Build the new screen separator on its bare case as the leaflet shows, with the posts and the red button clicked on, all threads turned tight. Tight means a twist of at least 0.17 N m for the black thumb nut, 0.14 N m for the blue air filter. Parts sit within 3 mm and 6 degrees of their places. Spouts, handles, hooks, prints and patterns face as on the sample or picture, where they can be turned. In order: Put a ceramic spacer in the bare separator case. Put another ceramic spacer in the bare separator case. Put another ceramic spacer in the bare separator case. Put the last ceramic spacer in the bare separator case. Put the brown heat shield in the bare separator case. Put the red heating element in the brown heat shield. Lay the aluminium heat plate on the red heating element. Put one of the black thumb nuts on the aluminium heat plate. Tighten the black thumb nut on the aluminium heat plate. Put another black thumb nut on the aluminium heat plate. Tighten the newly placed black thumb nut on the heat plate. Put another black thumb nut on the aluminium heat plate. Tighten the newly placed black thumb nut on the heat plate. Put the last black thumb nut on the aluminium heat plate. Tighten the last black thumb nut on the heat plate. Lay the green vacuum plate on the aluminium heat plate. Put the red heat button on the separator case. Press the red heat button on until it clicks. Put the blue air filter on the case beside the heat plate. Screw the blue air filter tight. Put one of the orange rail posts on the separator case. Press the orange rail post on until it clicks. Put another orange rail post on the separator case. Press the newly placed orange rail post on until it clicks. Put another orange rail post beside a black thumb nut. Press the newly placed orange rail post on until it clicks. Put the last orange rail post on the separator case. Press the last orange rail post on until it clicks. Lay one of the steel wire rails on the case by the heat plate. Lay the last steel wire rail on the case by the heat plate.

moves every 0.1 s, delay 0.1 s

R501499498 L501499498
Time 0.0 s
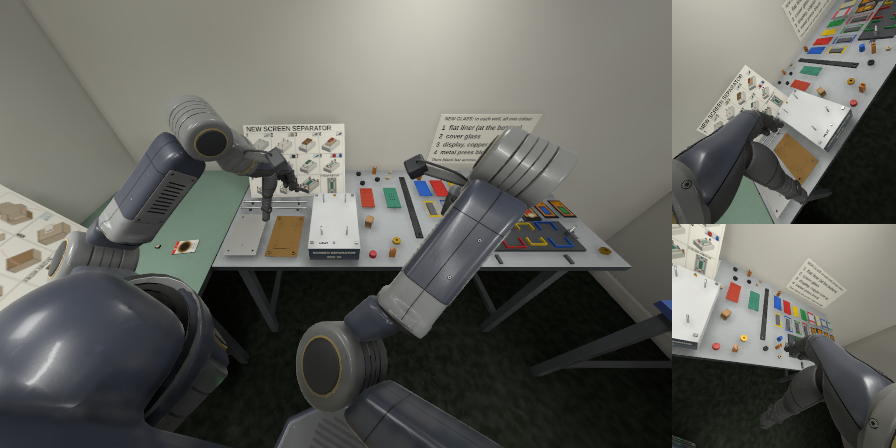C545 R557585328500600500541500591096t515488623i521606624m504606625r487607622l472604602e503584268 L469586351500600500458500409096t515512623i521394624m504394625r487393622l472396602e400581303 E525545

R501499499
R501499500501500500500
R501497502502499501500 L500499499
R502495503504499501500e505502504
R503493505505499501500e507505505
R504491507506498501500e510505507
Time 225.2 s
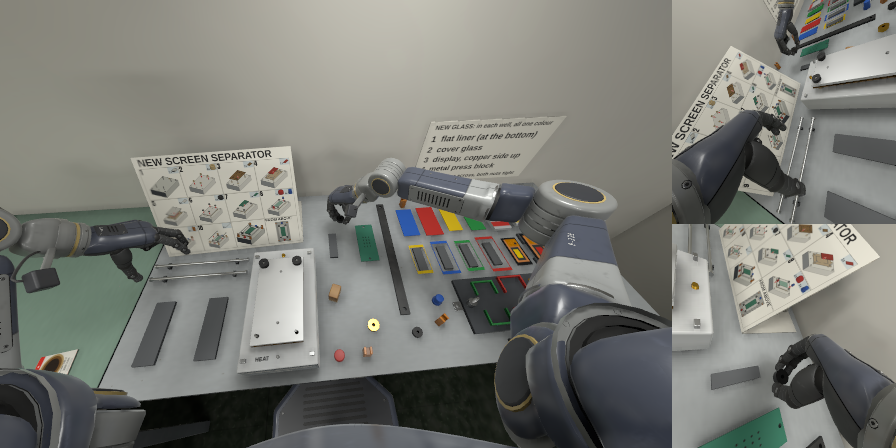C551 R504635356500600500417500556017t515530624i524561625m506562625r490541557l478541552e594572308 L403614309500600500431500428086t515504625i523403626m507403625r490460566l478461560e388606230 E494552

R486490452500482500500m500492497r500501499
R486490451499482500500
R486490451499482500500t501512497i499494499m500494498r499501499
R486489452499483500500t502514496i498494498m500493497r499501499e499496502
R486489452500482500500t502512497m500494498e494494505
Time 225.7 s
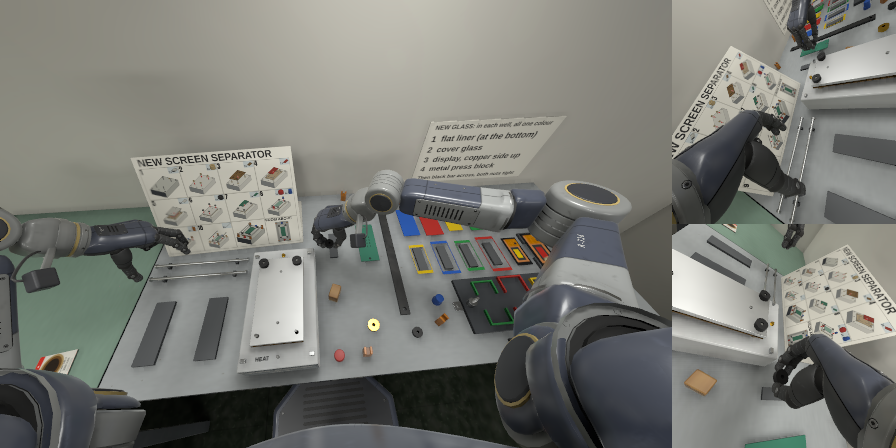C551 R496629330500600500403500525017t515530624i524561626m506562625r490542556l478542551e597571306 L403614309500600500431500428086t515504625i523403626m507403625r490460566l478461560e388606230 E494552

R486490451500482500500t502513497e493496506
R486490451499482500500t501512497i499494498e491499507
R487490452499482500500e486497509
R486491451500482500500e483499511
R486492450500482500500e479500512
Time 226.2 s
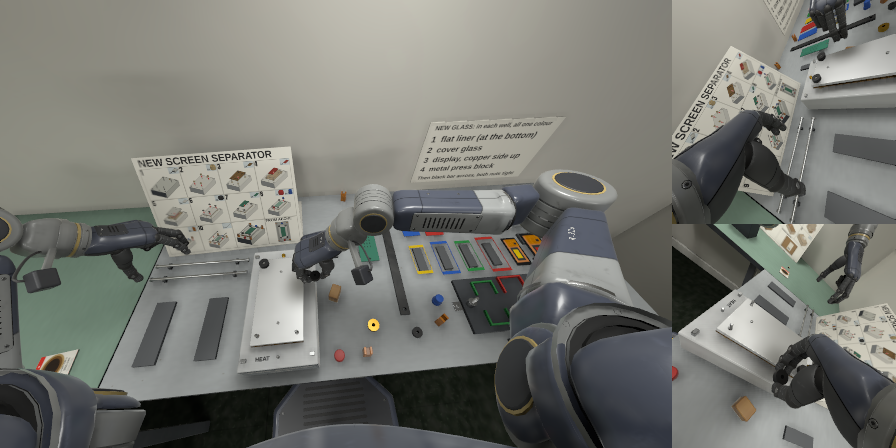C551 R488624304500600500400500491017t515530624i524561625m506562625r489543556l478542551e592568310 L403615310500600500431500428086t515504625i523403626m507403625r490460566l478461560e388606231 E494552

R486492450499482500500e474499513
R487496455499484501500e474500512
R490500461500486501500e475502510 L501500499
R493502472500490500500e481502508
R496504482500493500500
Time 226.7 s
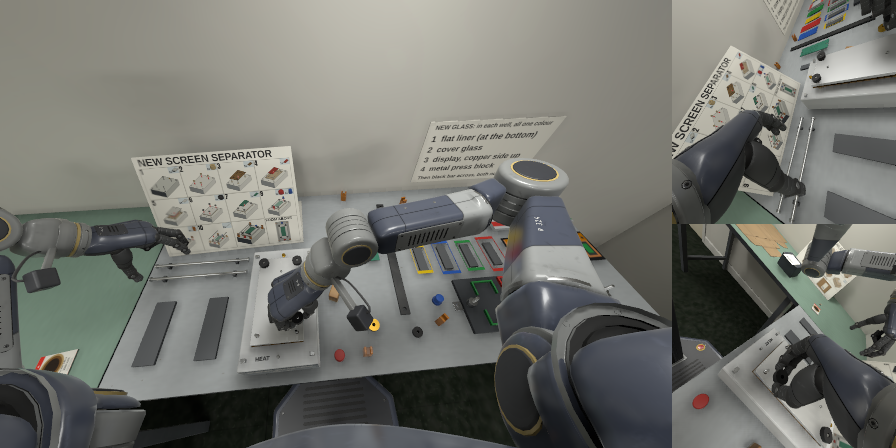C551 R481622280500600500408500461017t515530624i524561625m506562625r489543556l478542551e579568316 L403614310500600500431500428086t515504625i523403626m507403625r490460566l478461560e389606231 E494552

R498505490
R500504496
hold
hold
hold
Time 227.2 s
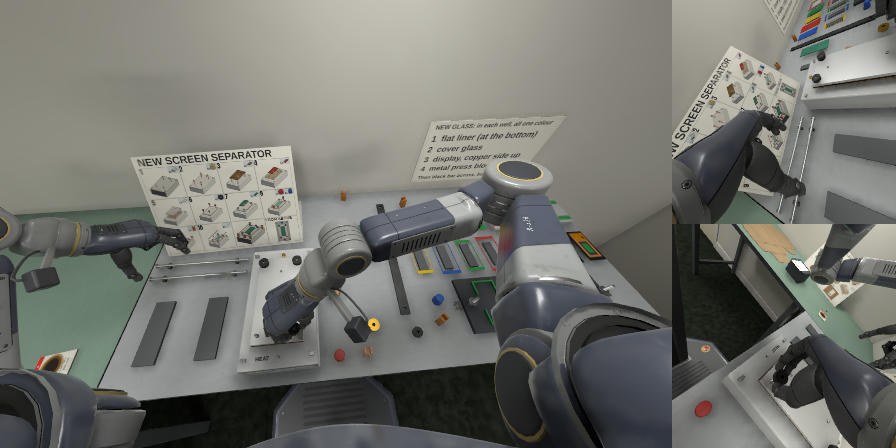C551 R480624277500600500410500457017t515530624i524561625m506562625r489543556l478542551e575569318 L403614310500600500431500428086t515504625i523403626m507403625r490460566l478461560e388606231 E494552

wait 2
R501501499
R501503500
R502504500
R502505499499500500500
R501505499
